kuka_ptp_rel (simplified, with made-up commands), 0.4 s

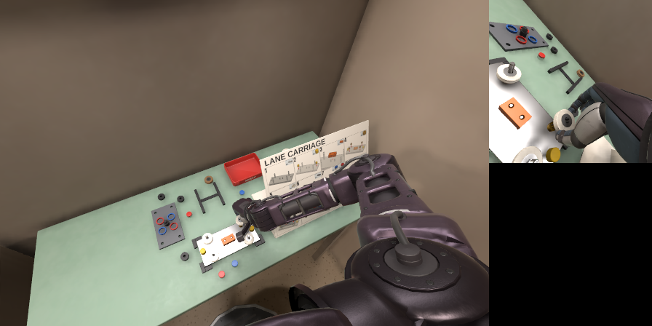R joints 46 50 -102 104 0 -48 90, 407 -163 62, 0 0 -100, 99 16 0, 19, tips 12 17 105, 13 59 105, 6 38 53, -8 35 47, -18 35 43. Torso joints 864. Base. Camera 119 -36 759, 56 -27 -78, -44 -90 0

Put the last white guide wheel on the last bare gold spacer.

PTP_REL {A1 -0.08, A2 -1.19, A3 -1.36, A4 -2.20, A5 -1.46, A6 1.00, A7 1.99}
GRIP(3.1)
SET_torso({t1 1.0})
